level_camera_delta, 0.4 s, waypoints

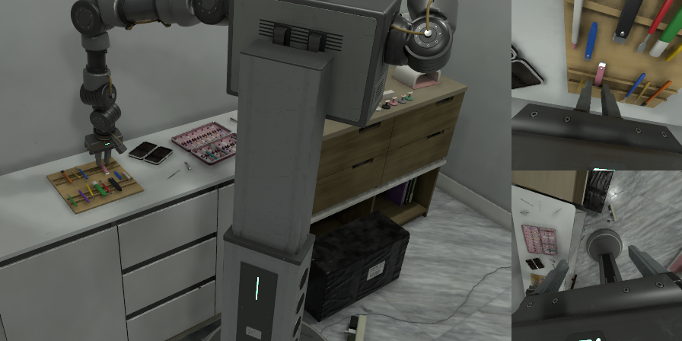R 312 556 1660, 0 100 0, 91 0 -41, 110. L -449 1016 1587, -18 95 24, -80 0 -60, 18. Base. Camera 1828, 3 54 84, 100 -6 0

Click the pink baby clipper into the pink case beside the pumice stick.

R500500500 L501509500499501500482 B500500500
